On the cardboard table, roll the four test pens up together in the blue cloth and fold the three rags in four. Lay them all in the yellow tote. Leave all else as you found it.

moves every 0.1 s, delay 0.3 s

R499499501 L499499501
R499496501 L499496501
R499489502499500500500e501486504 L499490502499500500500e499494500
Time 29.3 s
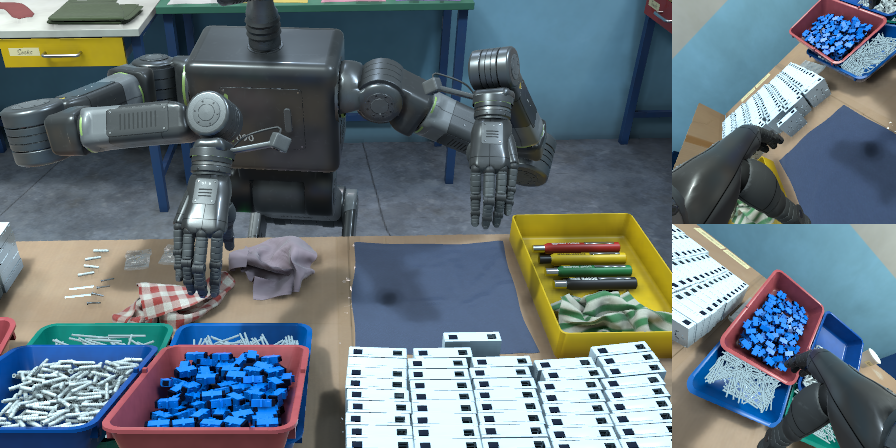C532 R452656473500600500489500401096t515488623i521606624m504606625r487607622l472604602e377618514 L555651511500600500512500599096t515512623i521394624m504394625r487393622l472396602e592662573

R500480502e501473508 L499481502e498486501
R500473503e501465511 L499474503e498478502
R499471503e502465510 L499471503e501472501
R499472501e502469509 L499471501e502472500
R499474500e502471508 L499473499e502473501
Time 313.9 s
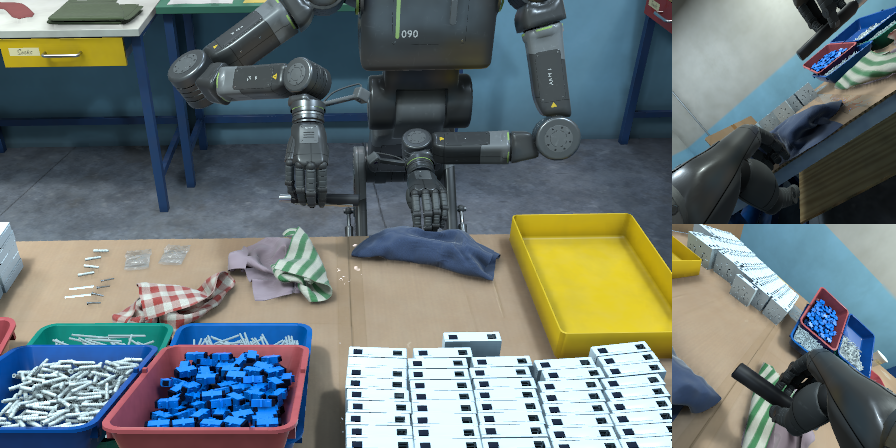C532 R488666541501600492501492400019t516526625i522560625m504560626r488559622l472557609e423635614 L540702566500580439498561580034t515475625i521430626m504424625r488432622l472430609e617668608

L501499497497500500500t500495500i500506500r500505500l500505500
L501499497t500495500i500506500r500505500l500505500
L501499497498500500500t500495500i500508499r500505500l501504500
L501498497497500500500t500498499i500503499m500501500r500498500l501497500
L501499497497500500500t501493498i500505499m500503500r500497500l500497500e498498496
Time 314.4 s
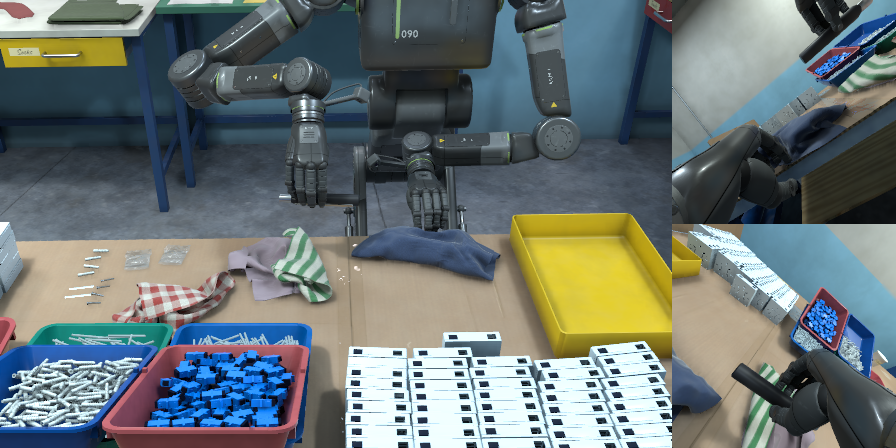C532 R488666541501600492501492400019t516526625i522560625m504560626r488559622l472557609e423635614 L540701565501577436498564577023t515468625i521437626m504424625r488439622l472438609e617668607

L500499498498500500500t500498500m500505500r500501500l500502500
Lm500509500
Lm500512500
Lm500512500
Lt500496499i500503500m500499500r500501500
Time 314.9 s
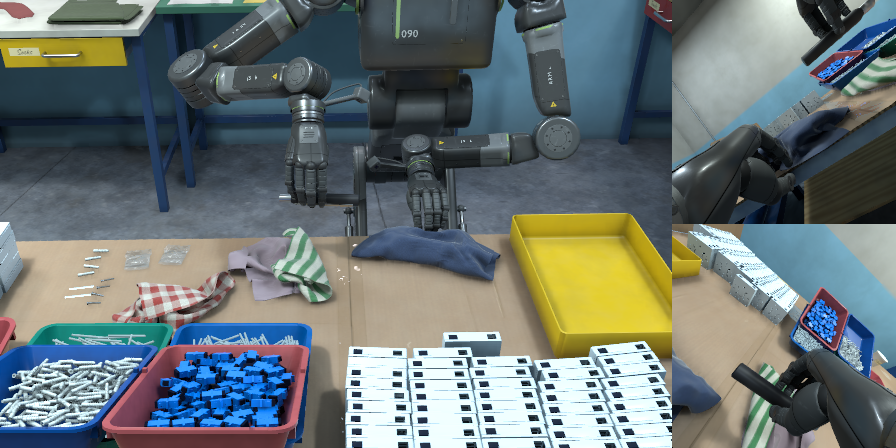C532 R488666541501600492501492400019t516526625i522560625m504560626r488559622l472557609e423634614 L540701564501575433498567575013t515464624i521441625m504431625r488441622l472439609e616668606

Lt501489497i499507498m500498499r500502500l500501500
Lt499500500i500501500m500502500r500501500
Lt500497499i500503499m500505500r500503500l500503500
Lt501493497i500506498m500506499r500503500
L501500500t502486495i499509497m500505498r500503500l500503500
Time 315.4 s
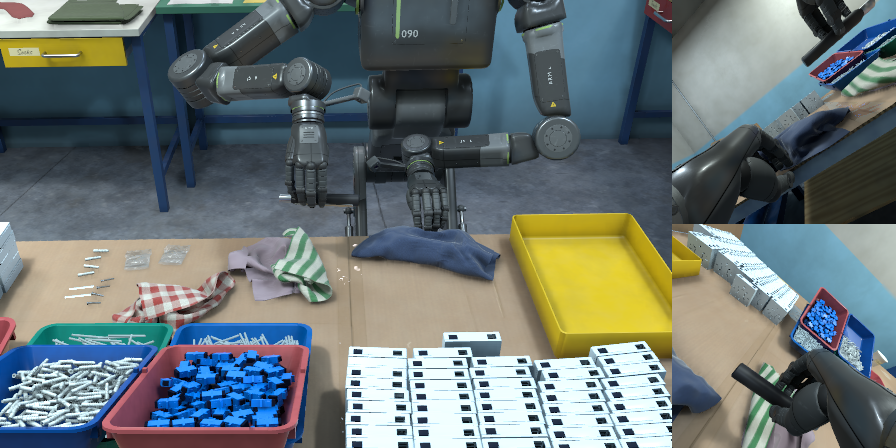C532 R488666541501600492501492400019t516526625i522560625m504560626r488559622l472557609e423635614 L540701564501575433498567574004t516458623i521442625m504436625r488443622l472441609e616668606

L501500501499500499500
L501499501t501494497i499508497
L500499501499500499500t500499499i500506498m500501500r500501500
L500498501499501500500t501498499i500507498l500501500
L500499502t501496499
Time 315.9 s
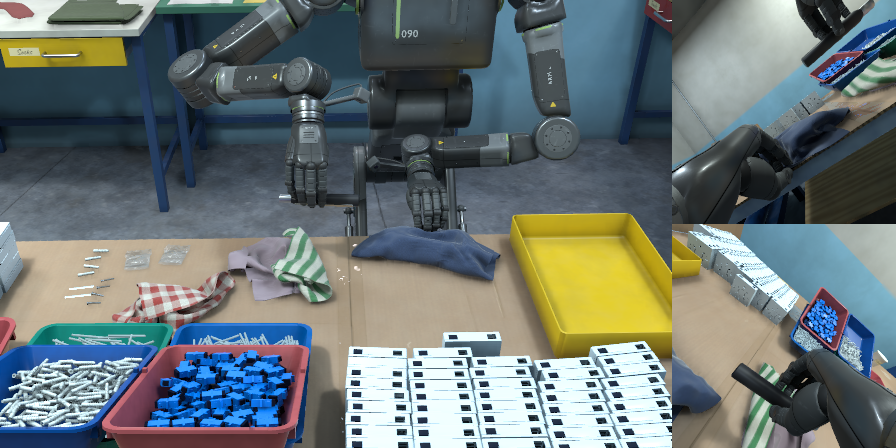C532 R488666541501600492501492400019t516526625i522560625m504560626r488559622l472557609e423635614 L540700564501574433499568574000t515455622i521442626m504442624r488446622l472444609e616668606

L500499502499500500500t501494498i499507498m500501500
L500500502t501493498
L500499502499500500500t501492497i499508497m500501500
L501499502t501490497i500509497m500502500r500501500
Rm501497498 L501500502499500500500t502489496i500510496m500502499e500503507
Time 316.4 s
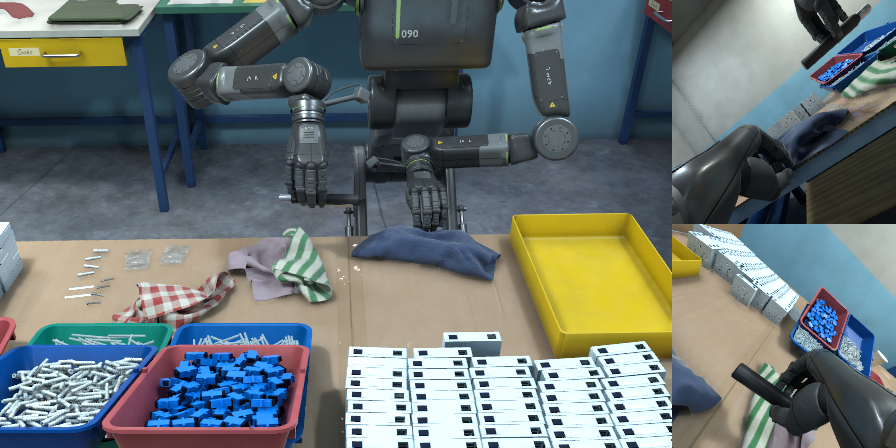C532 R488666541501600492501492400019t516526625i522560625m504560626r488559622l472557609e423635614 L539700565501573431499569573000t515456622i521443626m504443624r488447622l472445609e616668607

L501500501l500501500
Li499511496m500502499r500501500
hold
hold
Rm500498499
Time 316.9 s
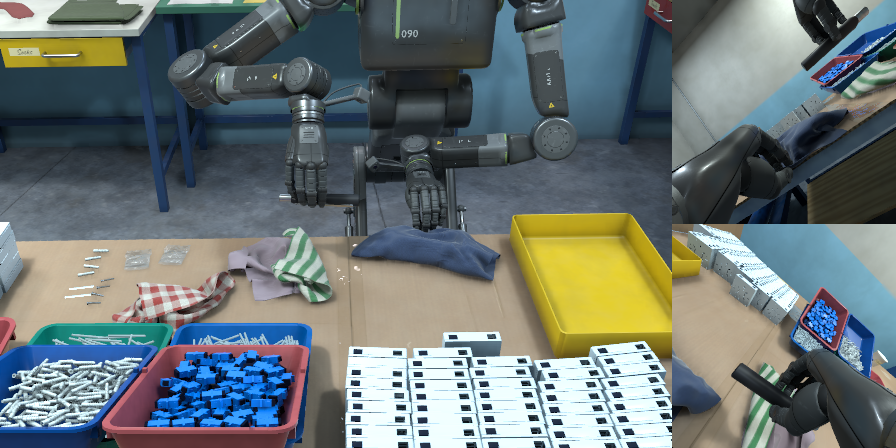C532 R488666541501600492501492400019t516526625i522560625m505560625r488559622l472557609e423634614 L539700566501572430500570572000t516455622i521443626m504445623r488448622l472446609e616669608

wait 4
L501494499501500501500
L501488498
L501484497501500501500
L500484497502500500500
L500484497502500500500
L501484496502500500500
L501483493503500501500
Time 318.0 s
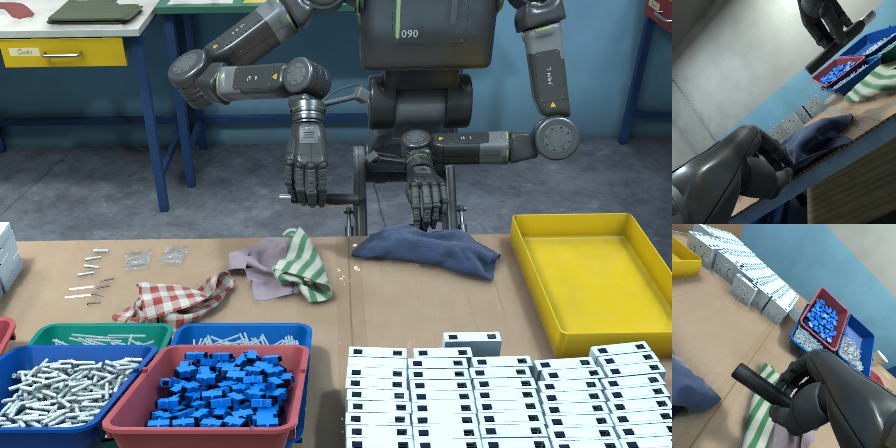C532 R488666541501600492501492400019t516526625i522560625m505560625r488559622l472557609e423635614 L539695565501573432499568573000t516455622i521443626m504445623r488448622l472446609e617668607

L501482490505500501500e501495489
L500480487507500500500e500493486
L500480486507500500500
L500479486507500500500
L501480487507500500500
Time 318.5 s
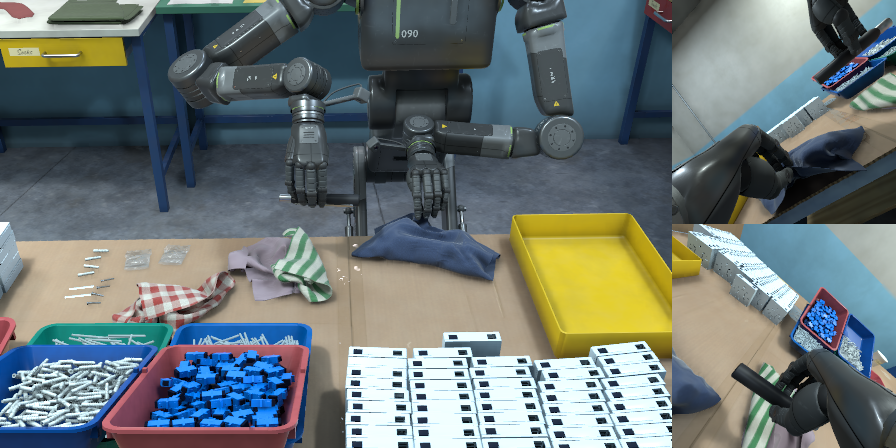C532 R488666541501600492501492400019t516526625i522560625m505560625r488559622l472557609e423635614 L539687562500577436499564577000t516455622i521443626m504445623r488448622l472446609e617666603

L501480486507500501500
L501481485507500501500
L500483483508501500500e497492485
L500485481508501500500e497490483
Rm500498500 L500487479509502500500
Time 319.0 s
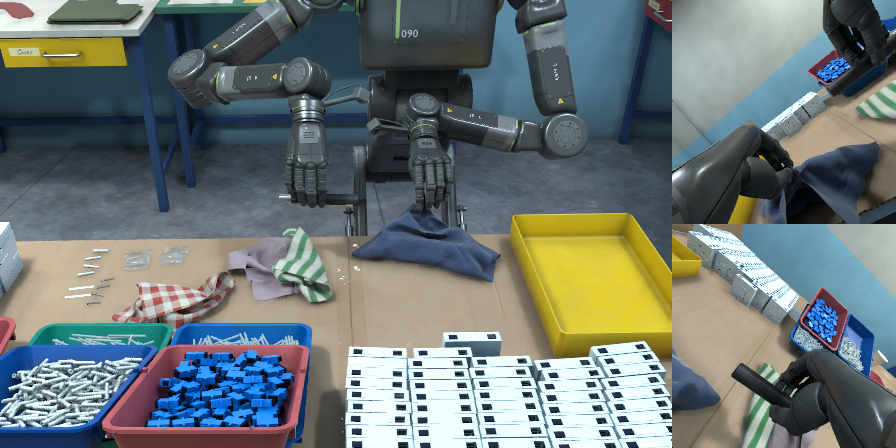C532 R488666541501600492501492400019t516526625i522560625m505560625r488559622l472557609e423634614 L539677554500585448498552585000t516455622i521443626m504445623r488448622l472446609e616663598

L501489479509502500500
L501489478510502500500
L501490478510502500500
L500489477509502501500
L500490480509502501500
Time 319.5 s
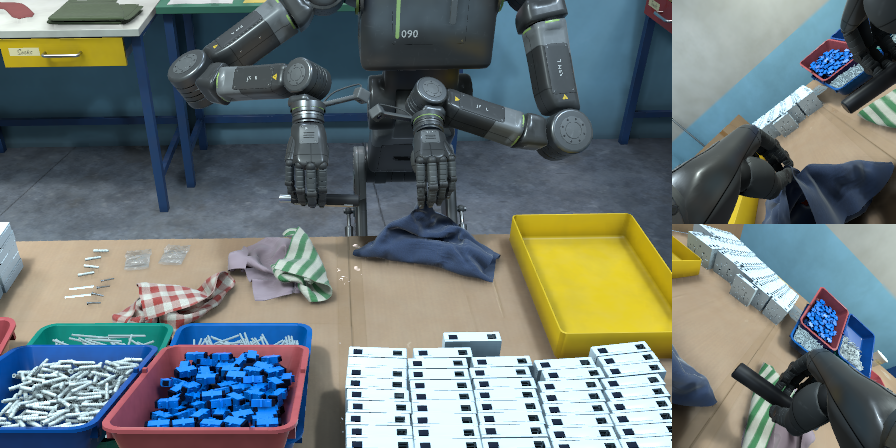C532 R488666541501600492501492400019t516526625i522560625m505560626r488559622l472557609e423635614 L538671544500593463501537593000t516455622i521443626m504445623r488448622l472446609e615658591

L500493487
L501497495
L501499500500500500500
hold
hold
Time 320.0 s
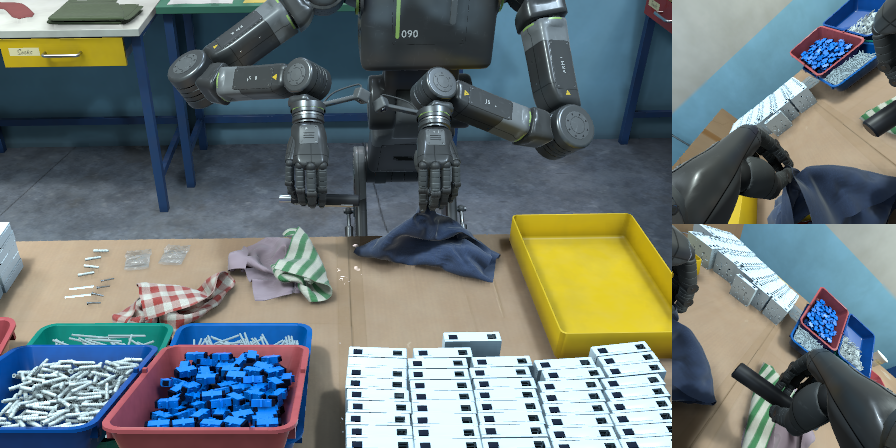C532 R488666541501600492501492400019t516526625i522560625m505560626r488559622l472557609e423635614 L538668536498597474504526597000t516455622i521443626m504445623r488448622l472446609e612655586

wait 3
L502500491503501501500e502495494
L502500481506502501500
L502500475507502502500
L501501476507502502500
L502501476507502502500
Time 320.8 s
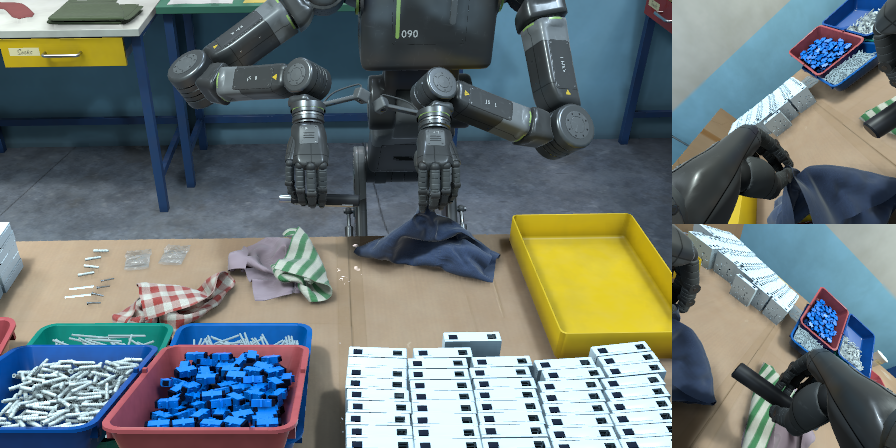C532 R488666541501600492501492400019t516526625i522560625m505560626r488559622l472557609e423635614 L538668533498598478505522597000t516455622i521443626m504445623r488448622l472446609e613653584

L502501477507502502500
L502501477506502503500
L502503478506502502500
L502505478506503502500
L502508479506502502500e497491492
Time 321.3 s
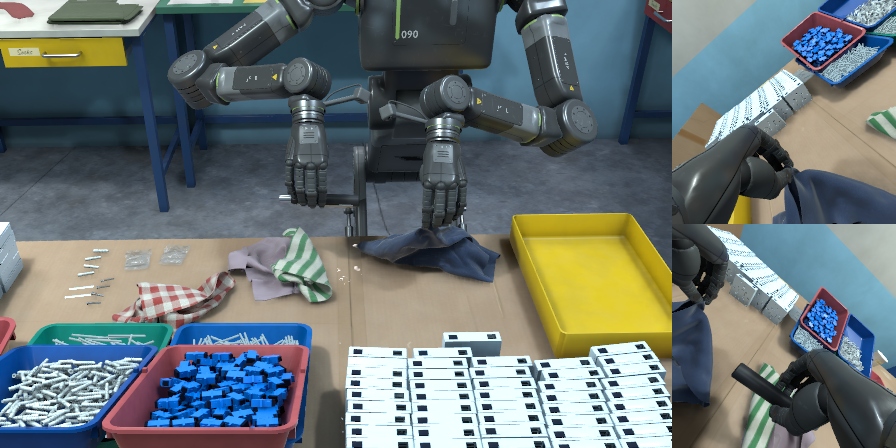C532 R488666541501600492501492400019t516526625i522560625m505560626r488559622l472557609e423635614 L538669522494599490507510599000t516455622i521443626m504445623r488448622l472446609e611650580

L502510480506502503500
L502511481505502503500
L501513482505502503500
L501513481505502503500
L502512481505502503500
